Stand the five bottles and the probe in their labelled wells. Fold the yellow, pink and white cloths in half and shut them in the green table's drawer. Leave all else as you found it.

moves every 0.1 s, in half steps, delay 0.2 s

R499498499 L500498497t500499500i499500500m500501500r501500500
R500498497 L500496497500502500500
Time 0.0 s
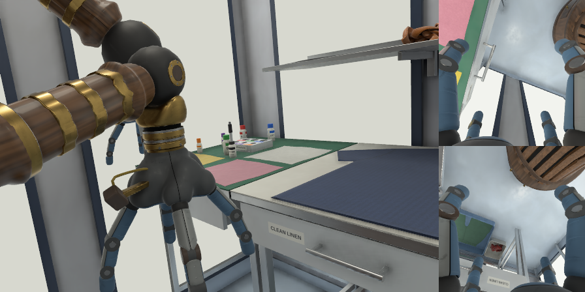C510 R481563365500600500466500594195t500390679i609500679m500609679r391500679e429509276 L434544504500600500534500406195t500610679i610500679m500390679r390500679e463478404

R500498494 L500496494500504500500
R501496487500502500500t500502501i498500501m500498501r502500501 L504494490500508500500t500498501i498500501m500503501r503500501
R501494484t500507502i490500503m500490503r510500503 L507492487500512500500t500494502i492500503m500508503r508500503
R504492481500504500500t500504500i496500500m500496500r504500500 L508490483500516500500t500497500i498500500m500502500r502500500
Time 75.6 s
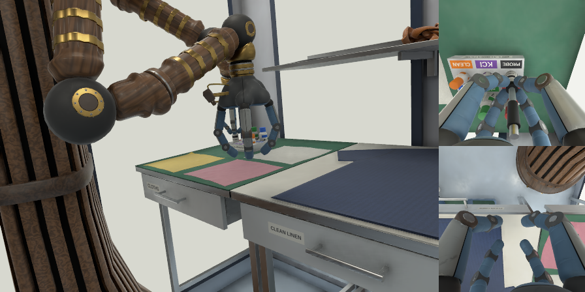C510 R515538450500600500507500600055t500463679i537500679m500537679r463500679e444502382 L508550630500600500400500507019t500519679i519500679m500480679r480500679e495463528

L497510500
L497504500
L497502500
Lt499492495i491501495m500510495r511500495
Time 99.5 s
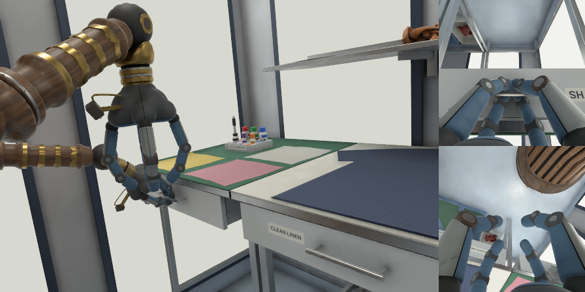C510 R464538403500600500469500595055t500463679i537500679m500537679r463500679e423502313 L442591526554570546416550521001t500511677i509500678m501491678r491501679e322509439

L479496481
L475496477
L471496476
L465496470
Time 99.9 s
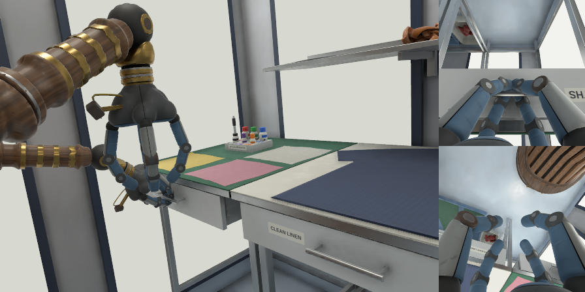C510 R464538403500600500470500595055t500463679i537500679m500537679r463500679e423502313 L441591525554570546416550521001t500511677i508500678m500491678r491500679e319508438

L462496467
L458496463
L455496461
L452496458
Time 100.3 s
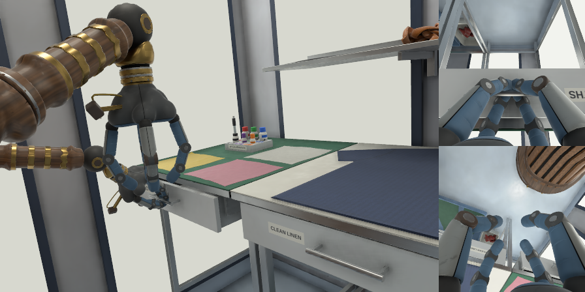C510 R464538403500600500469500595055t500463679i537500679m500537679r463500679e423502313 L436591521554570546416550521001t500511677i508500678m500490678r491500679e313507436

L452496458
L452496458
L453496459
L453496459
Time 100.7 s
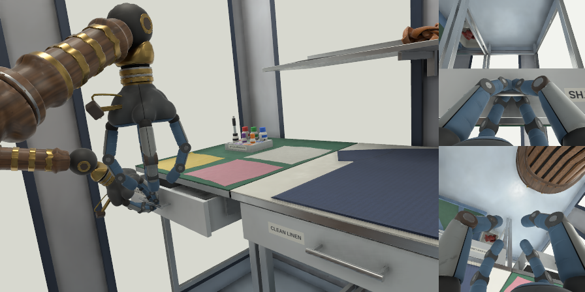C510 R464538403500600500469500595055t500463679i537500679m500537679r463500679e423502313 L428591515554570546416550521001t500511677i508500678m500490678r491500679e304505432

L452496458
L452496458e451484482
L452496458e454482482
L452496458
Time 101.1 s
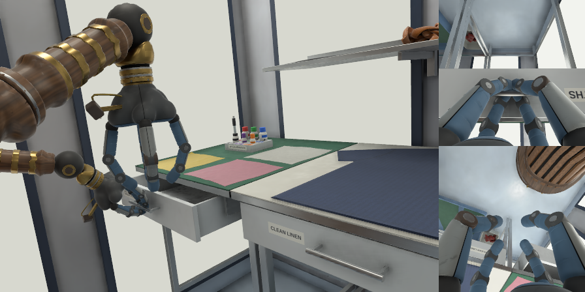C510 R464538403500600500469500595055t500463679i537500679m500537679r463500679e423502313 L421591508554570546416550521001t500511677i508500678m500490678r491500679e296503428

L452496458
L452496458
L453496459
L456496462
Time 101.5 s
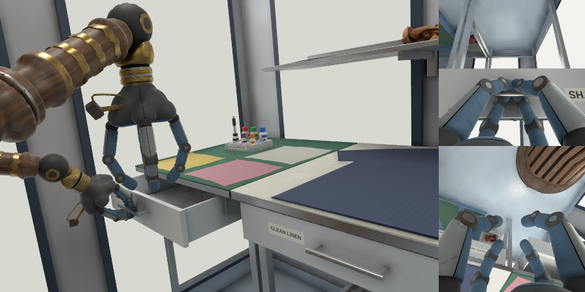C510 R464538403500600500469500595055t500463679i537500679m500537679r463500679e423502313 L413591501554570546416550521001t500511677i508500678m500490678r491500679e289500423

L461496466
L468496473
L475496480
L482496484
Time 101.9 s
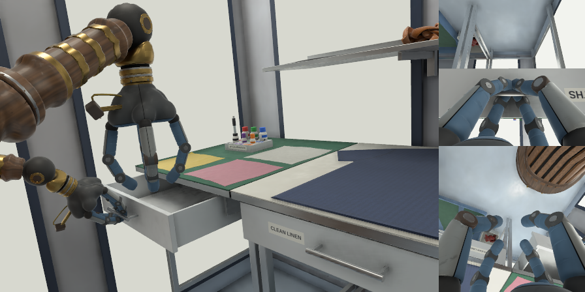C510 R464538403500600500469500595055t500463679i537500679m500537679r463500679e423502313 L407591496554570546416550521001t500511677i508500678m500490678r491500679e285497419

hold
hold
L485496486
hold
L481496485
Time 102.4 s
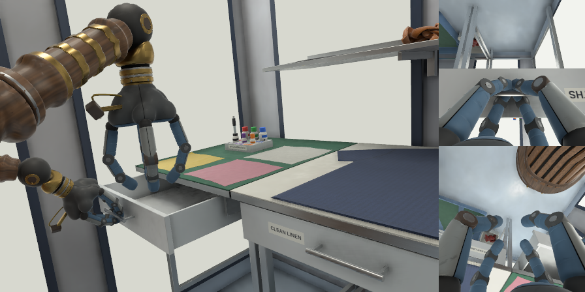C510 R464538403500600500469500595055t500463679i537500679m500537679r463500679e423502313 L406591495554570546416550521001t500511677i508500678m500490678r491500679e284496419

L481496485
L481496482
L482496484
L481496485
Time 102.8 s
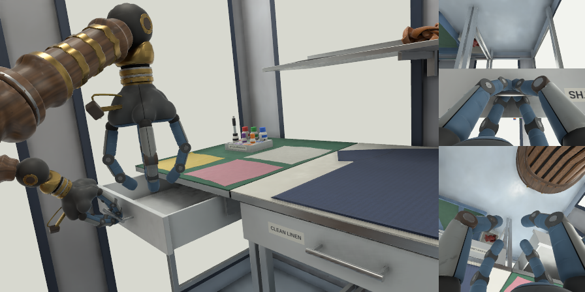C510 R464538403500600500469500595055t500463679i537500679m500537679r463500679e423502313 L405591494554570546416550521001t500511677i508500678m500490678r491500679e283496418

hold
hold
hold
L485496486
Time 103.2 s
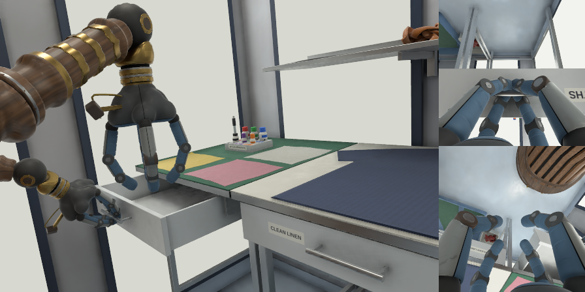C510 R464538403500600500469500595055t500463679i537500679m500537679r463500679e423502313 L404591493554570546416550521001t500511677i508500678m500490678r491500679e283496417

L482496484
L475496480
L471496476
L468496473
L466496472
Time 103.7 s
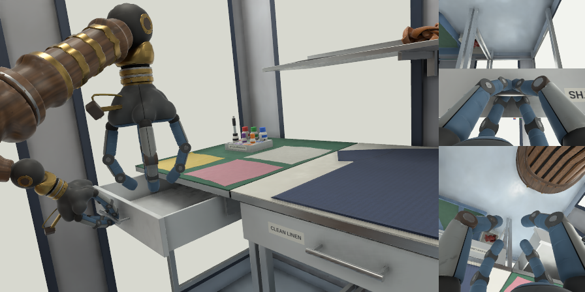C510 R464538403500600500469500595055t500463679i537500679m500537679r463500679e423502313 L402591492554570546416550521001t500511677i508500678m500490678r491500679e281494416

L465496470
L463496469
L466496472
L471496476
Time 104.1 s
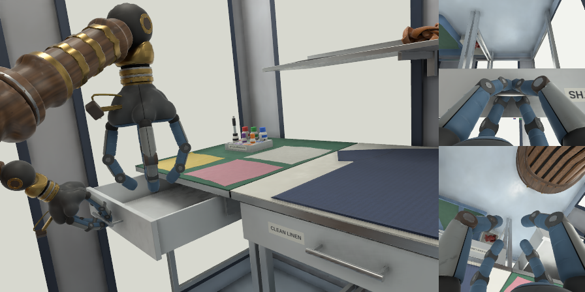C510 R464538403500600500469500595055t500463679i537500679m500537679r463500679e423502313 L397591488554570546416550521001t500511677i508500678m500490678r491500679e278492412

L475496480
L479496481
hold
hold
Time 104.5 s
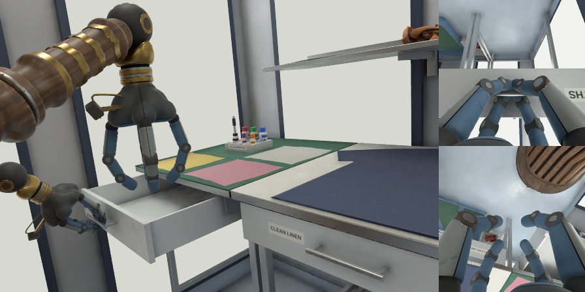C510 R464538403500600500469500595055t500463679i537500679m500537679r463500679e423502314 L394591485554570546416550521001t500511677i508500678m500490678r491500679e276490410

hold
L480496484
L474496478
L471496476
L472496477
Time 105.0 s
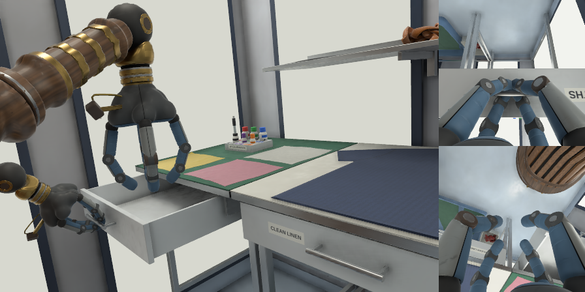C510 R464538403500600500469500595055t500463679i537500679m500537679r463500679e423502314 L393591485554570546416550521001t500511677i508500678m500490679r491500679e275489409

L478496482
hold
L487496488
hold
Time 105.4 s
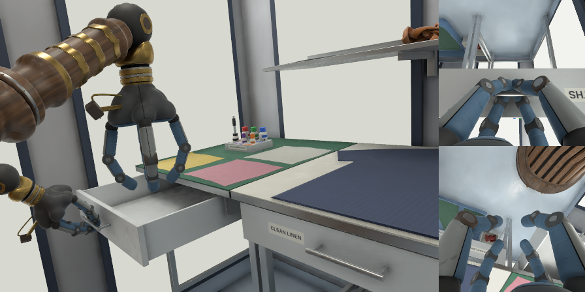C510 R464538403500600500469500595055t500463679i537500679m500537679r463500679e423502314 L391591483554570546416550521001t500511677i508500678m500490679r491500679e274488407

hold
L480496484
L474496478
L471496476
L472496477
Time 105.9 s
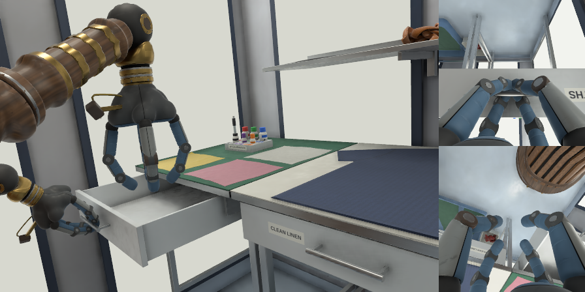C510 R464538403500600500469500595055t500463679i537500679m500537679r463500679e423502314 L390591481554570546416550521001t500511677i508500678m500490679r491500679e274487406

L478496482
hold
hold
L480496484
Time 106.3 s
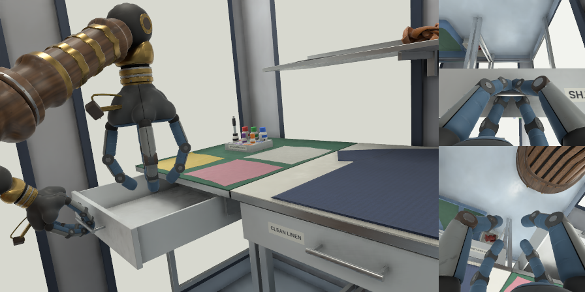C510 R464538403500600500469500595055t500463679i537500679m500537679r463500679e423502314 L388591480554570546416550521001t500511677i508500678m500490679r491500679e273486405

L474496478
L471496476
L472496477
L478496480
hold
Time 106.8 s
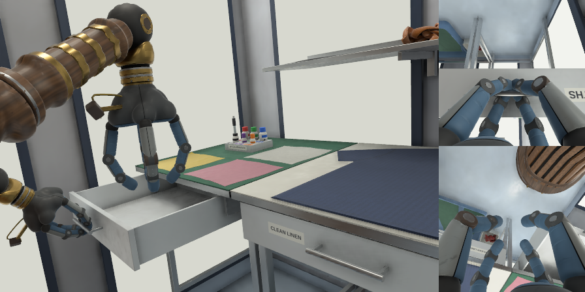C510 R464538403500600500469500595055t500463679i537500679m500537679r463500679e423502314 L386591478554570546416550521001t500511677i508500678m500490679r491500679e271484402

hold
hold
L481496485
L475496480
L471496476
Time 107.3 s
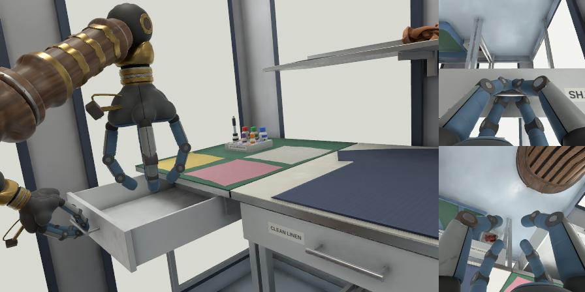C510 R464538403500600500469500595055t500463679i537500679m500537679r463500679e423502314 L385591477554570546416550521001t500511677i508500678m500490679r491500679e271484401

L471496476
L477496481
hold
hold
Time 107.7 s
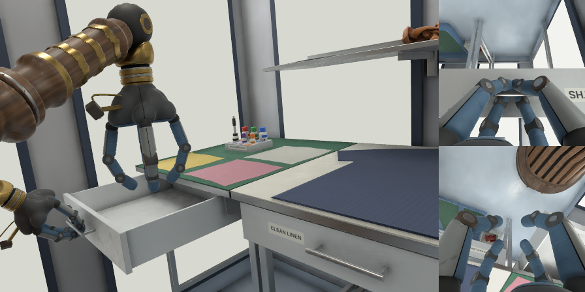C510 R464538403500600500469500595055t500463679i537500679m500537679r463500679e423502314 L382591475554570546416550521001t500511677i508500678m500490679r491500679e270482399

L491496492t500486491i478500484m500523483r523500483
L494496495t500497498i494500496m500507495r506500495
L496496496t500505501i506500501m500495500r494500500
L496496499
Lt500506501i507500501m500494500r493500500
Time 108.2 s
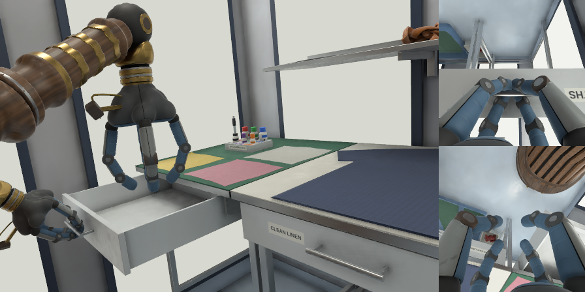C510 R463538403500600500469500595055t500463679i537500679m500537679r463500679e423502314 L382591474554571546416550521006t500513678i511500678m500488679r488500679e270482399

Lt500503500
Lt500502500m500496500r496500500
Lt500502500i504500500m500497500r497500500
Lt500503500m500497500r497500500
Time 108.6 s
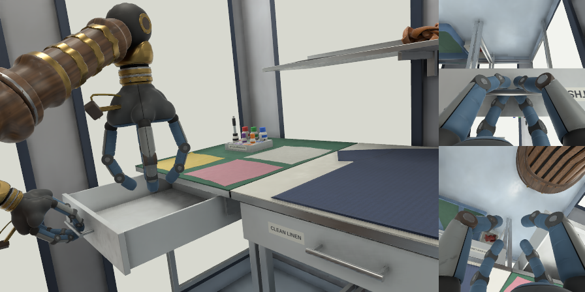C510 R463538403500600500469500595055t500463679i537500679m500537679r463500679e423502314 L381590474554571546416550521016t500518678i517500679m500482679r482500679e269482399

Li504500499m500497500r497500500
Lt500504500i505500500m500496500r496500500
hold
hold
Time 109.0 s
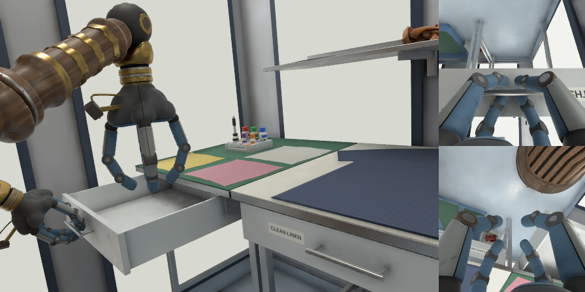C510 R463538403500600500469500595055t500463679i537500679m500537679r463500679e423502314 L381590474554571546416550521023t500522678i521500678m500479678r478500678e270482399

Lt500503500i503500500m500496500r496500500
hold
Li502500500
hold
hold
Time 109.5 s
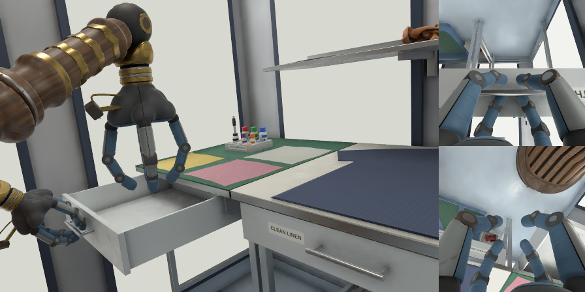C510 R463538403500600500469500595055t500463679i537500679m500537679r463500679e423502314 L381590474554571546416550521033t500526678i526500679m500474678r474500678e270482399

L499496499
L496492496
L491488492
L487484488
L484476488499500501500
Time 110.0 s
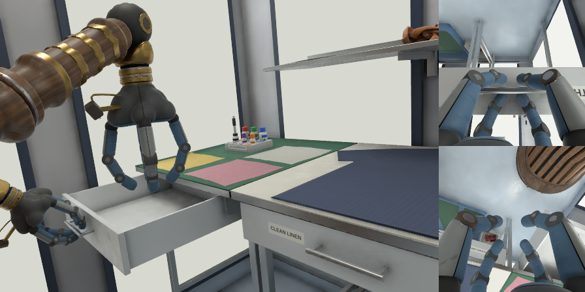C510 R463538403500600500469500595055t500463679i537500679m500537679r463500679e423502314 L381589473554571546416550521033t500526678i526500679m500474678r473500678e268480398

L487466491497500503500
L490456493496500504500
L497448497495500506500
L501440501492500509500
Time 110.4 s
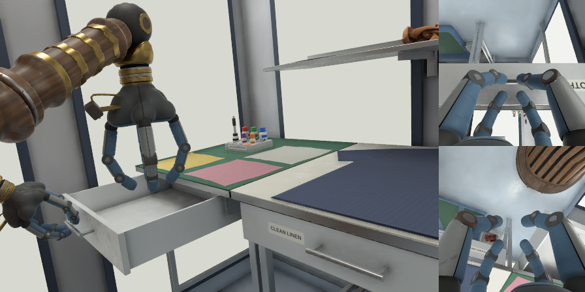C510 R463538403500600500469500595055t500463679i537500679m500537679r463500679e423502314 L378582471552573545415549520033t500526678i526500679m500473678r473500678e263476399

L506434505490500510500
R502500504500502500500 L514436508489500512500
R506500508500504500500e507502507 L525444512491500513500t500502500i502500500m500499500r499500500
R509502514501506501500e510504512 L542454517491500513500
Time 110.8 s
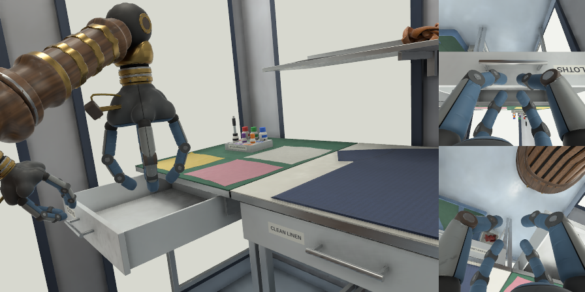C510 R464538403500600500470500595055t500463679i537500679m500537679r463500679e423503314 L379568472546579539411543517033t500526678i526500679m500473678r473500678e257475407

R514504521501508501500e508506521 L557462520491498513500t500503500i503500500m500498500r498500500
R518504525501510501500e505508530 L570470524492498514500
R519504529503512503500e504508534 L577474528492500514500t500502500i503500500m500497500r497500500
R521504530504512501500e501510537 L582478529492500514500i502500500
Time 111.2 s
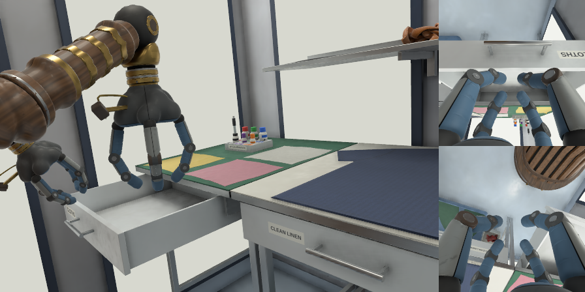C510 R466539407499600501476499597055t500463679i537500679m500537679r463500679e425504319 L390560476538586534407535514037t500529678i529500679m500472678r472500678e267486415

R521506530503512500500e500510538 L580478528492498514500t500502500i503500500m500497500r497500500
R521506533501514501500e499508543 L580480528492498514500i502500500
R524506536503512503500e499508548 L582480529492500514500t500503500i502500500m500497500r497500500
R529506543503510500500e498510558 L582484529492500514500
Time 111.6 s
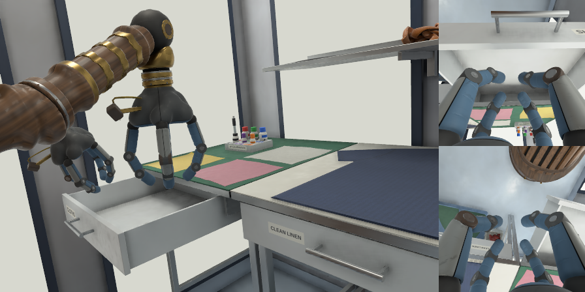C510 R472540414497600503486497599055t500463679i537500679m500537679r463500679e425506328 L407556482528591529404526511042t500531678i532500679m500469678r469500678e291500424

R533508550503510500500t500499500e494510571 L579486530491498513500t500503500i502500500m500498500r498500500
R535508554503508500500e490508581 L575490528492498512500
R535506554503506500500e477506593 L568494527496498510500
R530508550503506500500 L560494523496500510500i502500500m500498500r498500500
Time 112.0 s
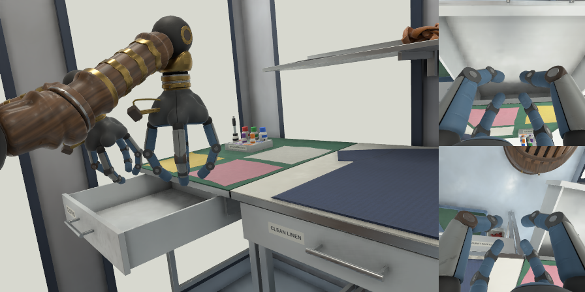C510 R479543425495600505493495600055t500462679i537500679m500537679r463500679e424508344 L425553488518595524402516509048t500534678i533500679m500467678r467500678e317508434

R526508543 L553494519496500507500
R526506540501504499500 L549496518495500506500
R527506541501504499500i501500500m500501500r499500500 L550496519496500507500t500502500i502500500m500498500r498500500
R536508552501506499500 L565494524496498507500
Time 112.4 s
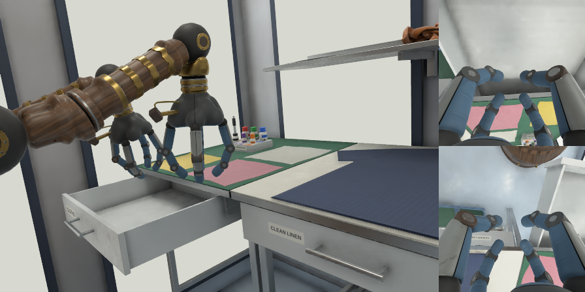C510 R485545435493600507496493600056t500462679i537500679m500537679r463500679e414507368 L437553492512597520401510509050t500535678i535500679m500465678r465500678e335509441

R545508563501506499500i501500500m500501500r499500500 L579494530496498510500t500503500i502500500m500498500r498500500
R548510569500506500500 L585494532493500513500
R551510569503508500500t500499500i501500500m500501500r499500500 L585494532492500512500i502500500m500498500r498500500
R549510567503508500500m500501500 L583494531493500510500
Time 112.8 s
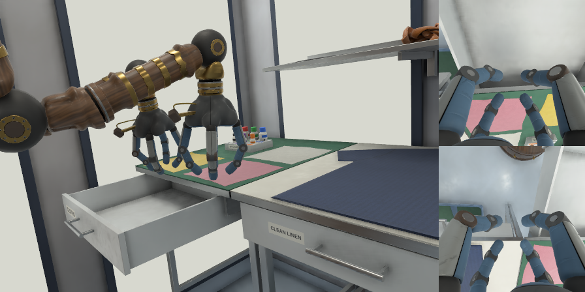C510 R494547448492599507500493600057t500462679i538500679m500538679r462500679e413501391 L453552499503599517400502508055t500538678i537500679m500463678r463500678e357506449

R545508566503506500500e530458577 L580492531495500512500t500502500i502500500m500498500r498500500
R540506559503506497500e529460565 L573492527496500510500
R536506550503506497500 L562492522496498507500
R525504534501504499500 L543494515497498503500
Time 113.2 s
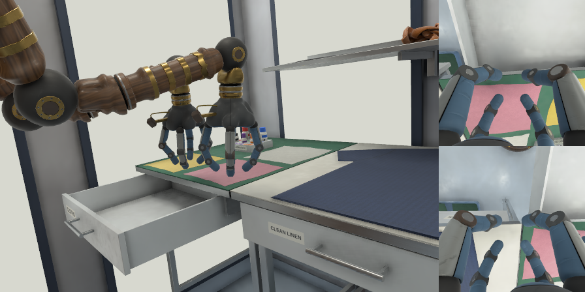C510 R504550463490599509506491599058t500461679i539500679m500539679r461500679e419492408 L471551506494599512401493507059t500539678i539500679m500461678r461500678e379496458

R516500521501502499500 L526496510499500501500
R507498510 L510498504
hold
hold
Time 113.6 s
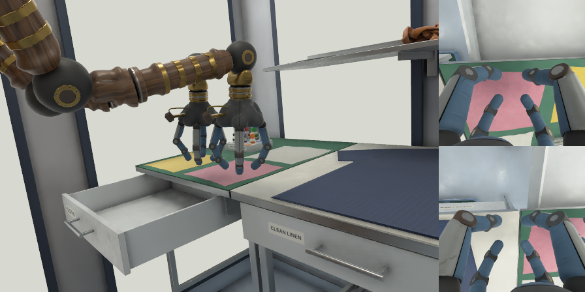C510 R509551469490599510507491599058t500461679i539500679m500539679r461500679e423489412 L478551508491599510401490507059t500540678i539500679m500461679r461500678e388491462

hold
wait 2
R500500497
hold
hold
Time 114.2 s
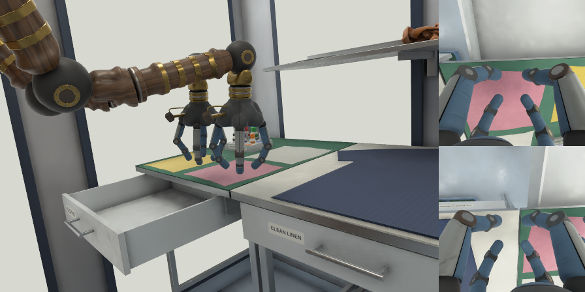C510 R509551469491599510507490599058t500461679i539500679m500539679r461500679e423489412 L478551508491599510401491507059t500540678i539500679m500461679r461500678e388491461

hold
B502502500
B510509499
B520518498
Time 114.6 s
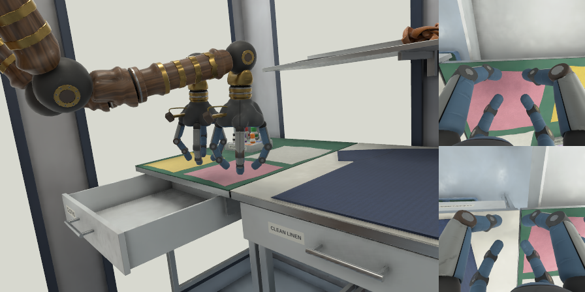C510 R509551469491599510507490599058t500461679i539500679m500539679r461500679e423489412 L478551508491599511401491507059t500540678i539500679m500461679r461500678e388491462

B529526498
B535532498
B538535497
B537534497
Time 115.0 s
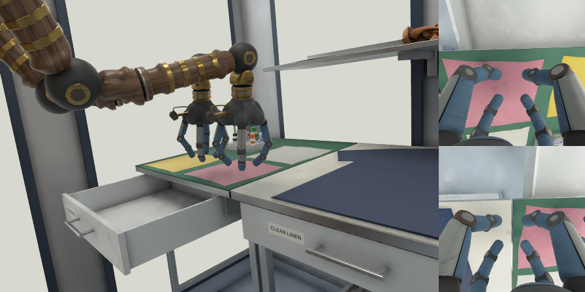C510 R511551484491599511508490599058t500461679i539500679m500539679r461500679e425488428 L481551523491599511401490507059t500540678i539500679m500461679r461500678e390491477

B533529498
B526522498
B516514498
hold
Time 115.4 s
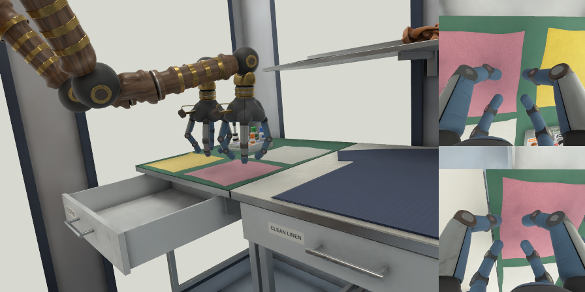C510 R514551503491599510509491599058t500461679i539500679m500539679r461500679e427489446 L484551542492599510401491508059t500540678i539500679m500461679r461500678e393491496

hold
hold
hold
hold
